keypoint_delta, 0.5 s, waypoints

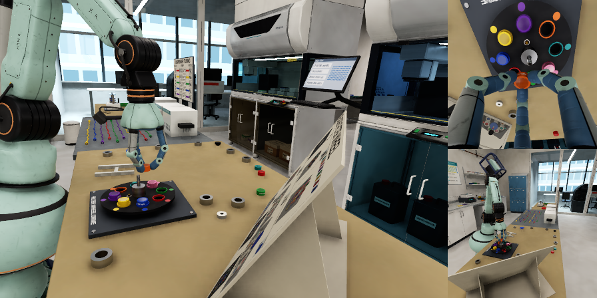R -183 214 599, 1 100 -1, 26 0 97, 19, tips 0 -17 146, 15 9 146, -15 9 146. Base. Camera 328, 1 27 96, 100 -4 0

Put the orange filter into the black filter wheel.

R431535527502501515495500486t500510495i487492493m513492493 B500500500
